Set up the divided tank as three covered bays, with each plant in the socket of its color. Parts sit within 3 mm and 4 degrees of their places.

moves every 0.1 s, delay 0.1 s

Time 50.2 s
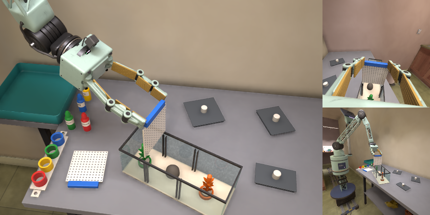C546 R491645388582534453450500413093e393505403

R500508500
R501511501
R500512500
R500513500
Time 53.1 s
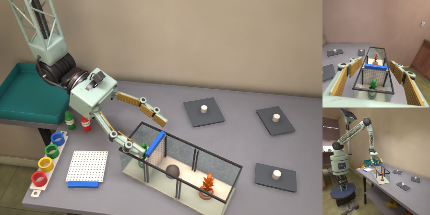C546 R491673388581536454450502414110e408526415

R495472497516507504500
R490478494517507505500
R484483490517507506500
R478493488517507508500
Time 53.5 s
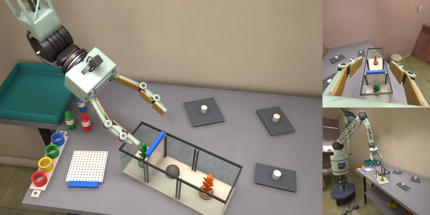C546 R489661387575550456441519421110e397507401

R474502488516507509500
R473509487516507510500
R474512488516506510500
R474514488516507510500
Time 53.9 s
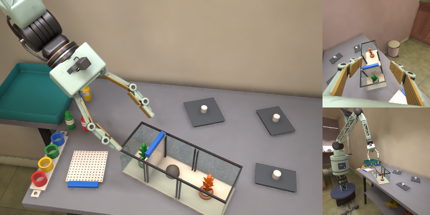C546 R478661382564567463431529434110e389494388

R474515489516507511500
R474515489515507511500
R475516489515507511500
R475518490516508511500
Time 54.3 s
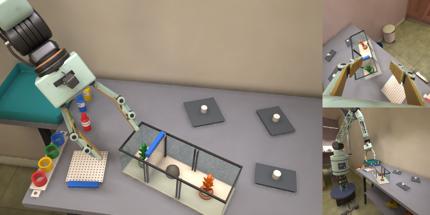C546 R467666377552582474421534448110e386487377

R475518489516508512500
R475519489515508512500
R476520490515508512500
R477522490515508512500
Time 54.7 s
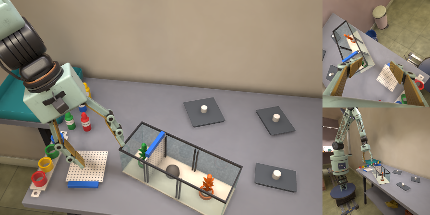C546 R456673374537592489411531466110e387485366

R478523490514507512500
R478525490514508512500
R479526491514508512500
R481527493514508512500
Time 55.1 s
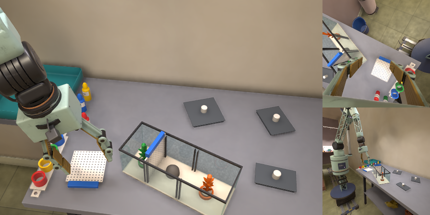C546 R447682370521598505404522483110e395487355

R485528494514508512500
R488527495513507512500
R492525497511506511500
R495521498508504507500
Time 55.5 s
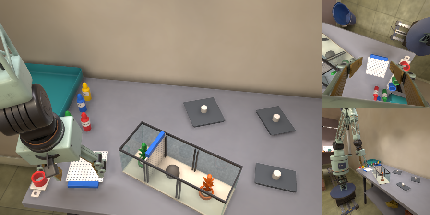C546 R441692368507597523400507497110e409495344

R498517499505502504500
R499509499
hold
R500500500
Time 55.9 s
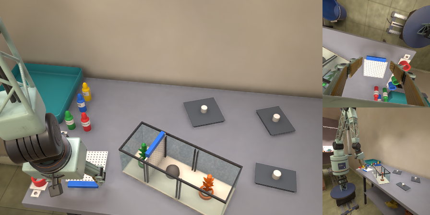C546 R440700368500595531400500502110e418503339

hold
hold
hold
R500505500500501500500
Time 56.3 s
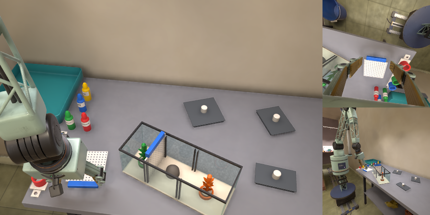C546 R439700368500595531400500502110e419503339

R500510500
R500517500
R500520500
R500518500
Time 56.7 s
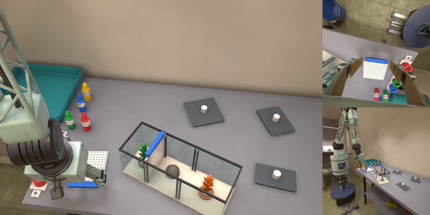C546 R439704368501595531400500502110e422506340

R500512499
R500506499
hold
hold
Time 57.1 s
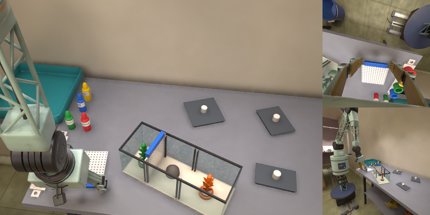C546 R439710367501595531400500502110e427512340

hold
R500500500500500500474
hold
hold
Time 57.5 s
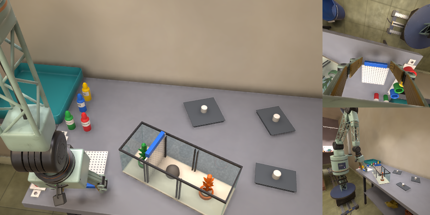C546 R439710367501595531400500502108e427512340

hold
hold
hold
R500498500
R500492500
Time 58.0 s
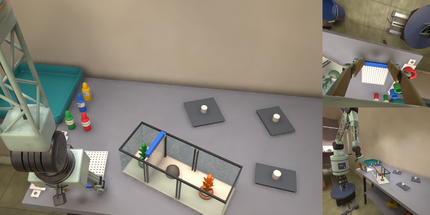C546 R439710367501595531400500502093e427512340

R500484500499499499500
R501472500496496496500
R504462500494493492500
R508455498491492489500
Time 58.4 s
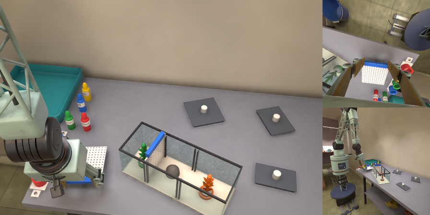C546 R440701367504596528400504498093e421505341

R513455497490491488500
R518457497489491488500
R523458495489491487500
R528459494489491487500
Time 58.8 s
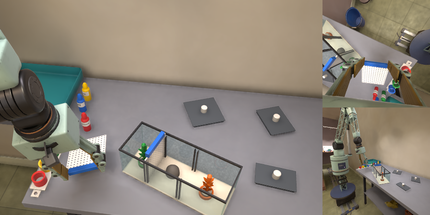C546 R446681366518597515404521483093e399488346

R532458492488492487500
R535460492488492488500
R537461491487492489500
R540462491486493490500
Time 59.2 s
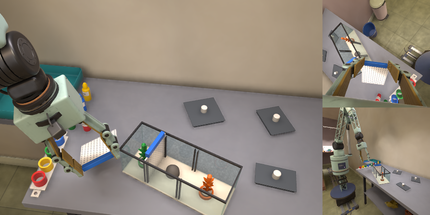C546 R459665362534594502412532466093e384479348

R539465491485493490500
R542465494484493490500
R541468496484493490500
R540472499483493490500
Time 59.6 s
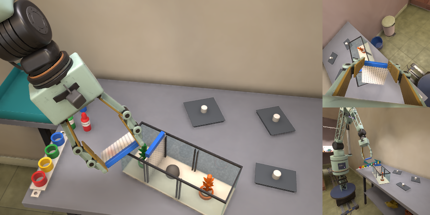C546 R476651359546588487421534449093e377476350

R540474502483494490500
R539477507483494490500
R537481510483494491500
R535485514483493490500
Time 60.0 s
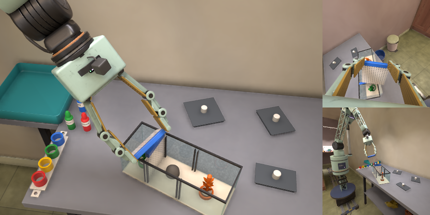C546 R492640360557577472430528434093e379479357

R533489517483493490500
R530494520483494490500
R528498521483494490500
R525504520483494489500
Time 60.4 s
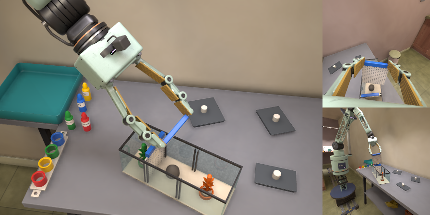C546 R506636367568562460439517422093e387485368

R520509518483494490500
R515515515484494490500
R510519510485495491500
R505519506489496494500
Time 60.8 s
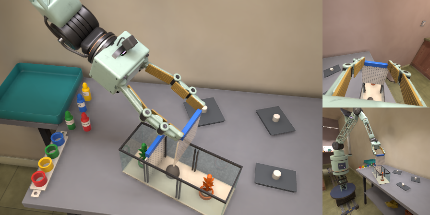C546 R514639374578542454448505415093e399498382

R501517502494498497500
R499510499498499499500
R500505500
hold
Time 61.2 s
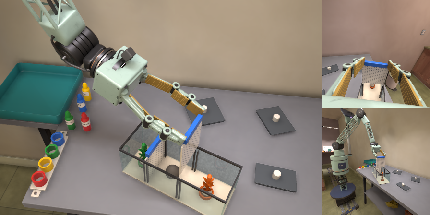C546 R515645375582534454451500413093e406507390

hold
R500504500
R500508500
R500511500
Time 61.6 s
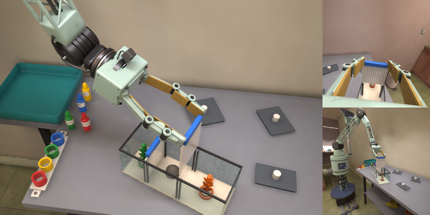C546 R515646375582535454450501413093e407508390

R500511499
R500513500
R500516500500500501500
R500522500
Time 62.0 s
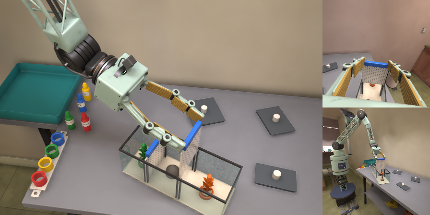C546 R515652375582535454450501413093e410511392

R500529500
R500535500
R500537500
R500535500
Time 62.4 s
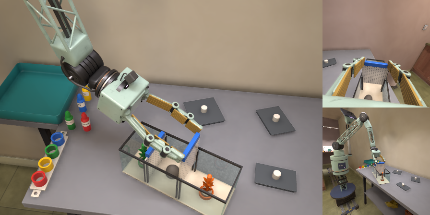C546 R515665375581535453450500413093e416520396

R500533500
R499525500
R500516500
R500507500
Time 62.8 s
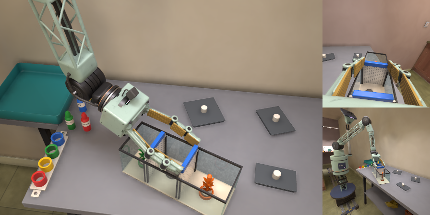C546 R515677375581534453450500413093e424532400

R500503500
hold
hold
R500501500500500500517
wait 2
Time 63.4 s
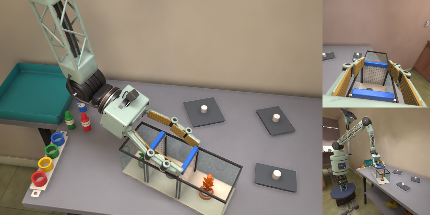C546 R515678375582534453450500413093e425534401

hold
hold
hold
R500496500
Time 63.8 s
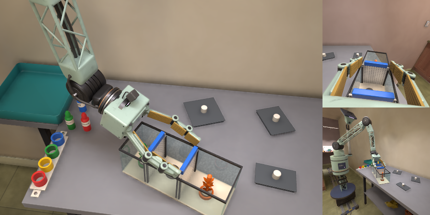C546 R515679375581535453450500413110e425534401

R500489500
R501478501501498501500
R503466504502495504500
R509460510504492506500
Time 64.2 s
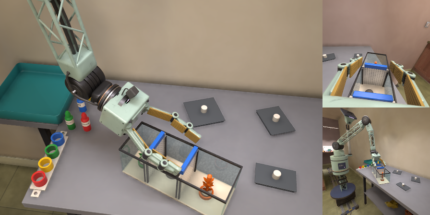C546 R515674375582535455451500413110e422529399

R519463520505488507500
R530474528506485507500
R536485533506484507500
R539495535506484507500
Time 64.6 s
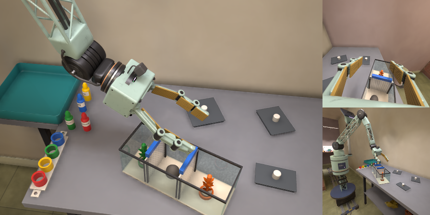C546 R523659383584545470465502406110e413512387

R541501536506483507500
R542505534506483507500
R543509532506483507500
R543511531506484507500
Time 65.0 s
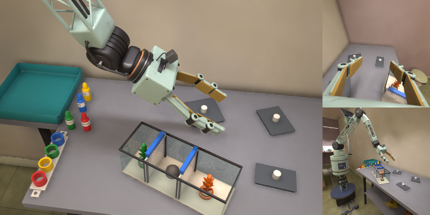C546 R540658398583555491485506401110e415511380

R543511531506484507500
R543512530506485508500
R543514528505486508500
R543516527503488508500
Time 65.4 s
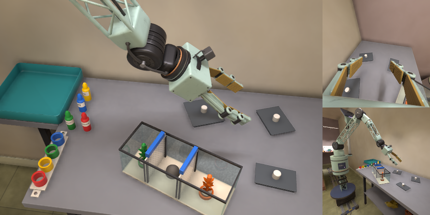C546 R559663411576564511504512401110e425518375

R543517527501489509500
R539515525500491508500
R530511519499495505500
R524506522498496503500
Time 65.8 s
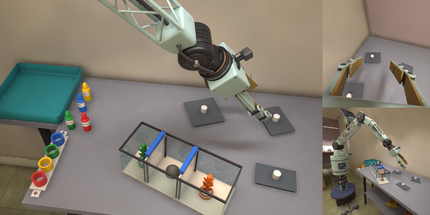C546 R576671420563574522517515403110e437532372

R519509518498497502500
R520512514498498502500
R525516518498497504500
R531520520496497505500
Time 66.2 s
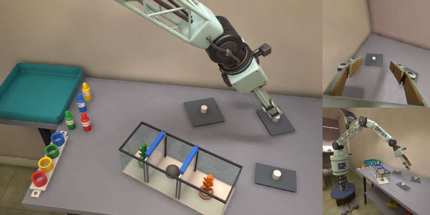C546 R585674427558579522521512403110e443543376

R531524518495497505500
R527524517495498503500
R524523513495499501500
R518522510496500500500
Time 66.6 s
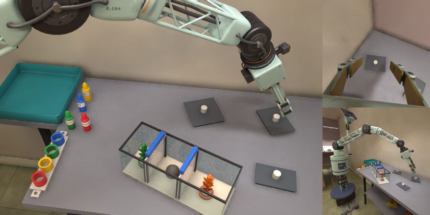C546 R597683435549586518524507403110e453568382

R511517506497501500500
R505508502
R502503501
hold
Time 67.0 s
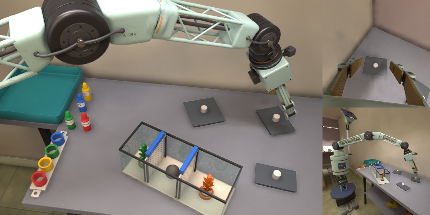C546 R602690438546588513524502403110e456585385

hold
hold
hold
R501499500
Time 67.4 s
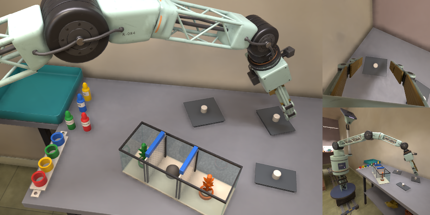C546 R602690438547587514524502403110e456584386

hold
hold
R500501500500500500460
R501508501499500501460
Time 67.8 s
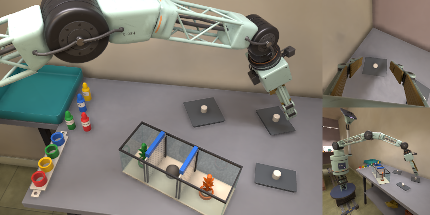C546 R603690438547587514524502403110e456584385

R502517502497500502460
R503530502497500502460
R502535501499500500460
R501530500500500499460
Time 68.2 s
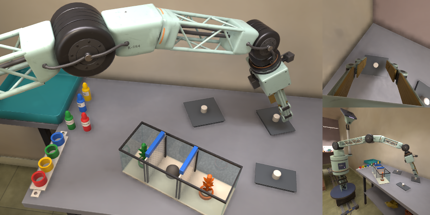C546 R603698438545589511524500403073e458594387

R500519500500500499467
R500508500
hold
hold
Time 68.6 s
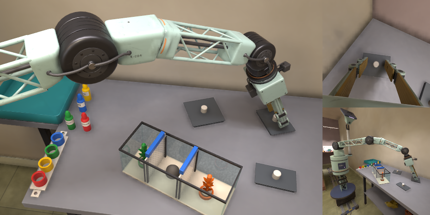C546 R603706438546588511524500403067e459600388

hold
hold
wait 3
R500501500
R499502500
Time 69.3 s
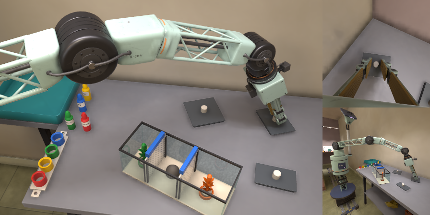C546 R603706438546588511524500403037e459600387

hold
hold
hold
R500499500500500500476
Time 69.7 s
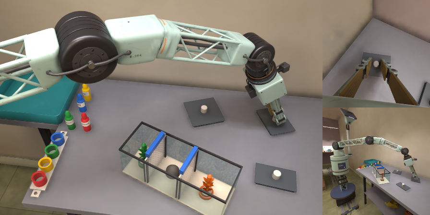C546 R603706438546588511524500403037e459599388

hold
hold
hold
hold
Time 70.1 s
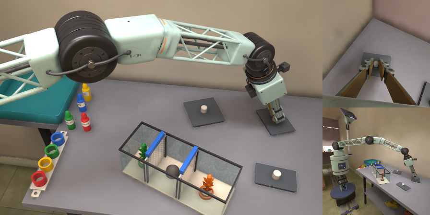C546 R603706438546588511524500403022e459599388

hold
R500496500
R500489500
R496475498500502500500
R489462494500505500500
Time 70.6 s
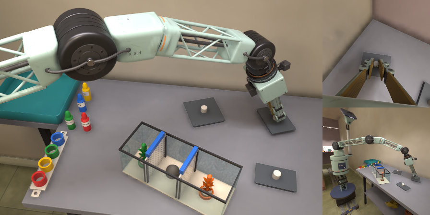C546 R603703438546588511523500403022e458598387

R479457489500508501500
R471462484499509502500
R466469481498509504500
R460470478498509504500
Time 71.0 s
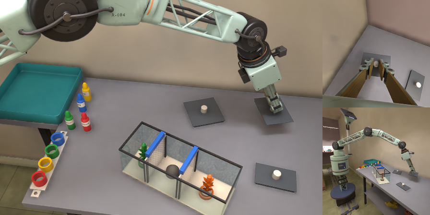C546 R593687433548587507513501401022e452572387

R457472476498509505500
R455474475498509505500
R455476474499510505500
R455478474499510505500
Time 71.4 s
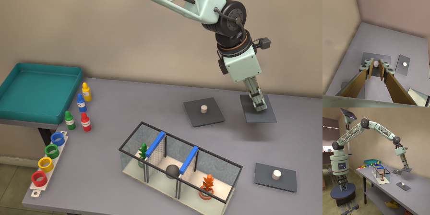C546 R575675423547589501500501400022e441546384

R455479473499509505500
R454481473498509505500
R454481472499510504500
R455481472499510503500
